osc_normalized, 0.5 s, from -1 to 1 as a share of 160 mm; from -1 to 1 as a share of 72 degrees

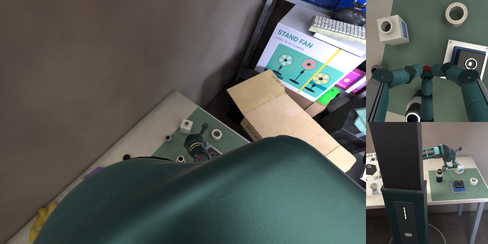R 270 -265 143, 26 -34 -91, -95 8 -30, 16, tips 0 -17 152, 14 8 152, -14 8 152. Base. Camera 80 -38 915, 37 -28 -89, -61 -79 0

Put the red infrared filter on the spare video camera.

[-0.256, -0.107, -0.226, 0.247, 0.158, -0.067, 0.97, 0.000, 0.000, 0.000, 0.000, 0.000, 0.000, 0.000, 0.000, 0.000, 0.000, 0.000, 0.000]
